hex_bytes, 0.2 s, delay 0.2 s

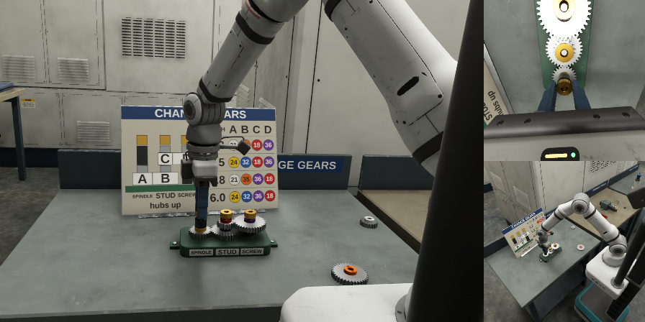R -69 356 825, 0 100 -1, 23 -1 -97, 26. Base. Camera 1306, 2 28 96, 100 -6 0

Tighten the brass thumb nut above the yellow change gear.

8008007FC800801811A04800800800
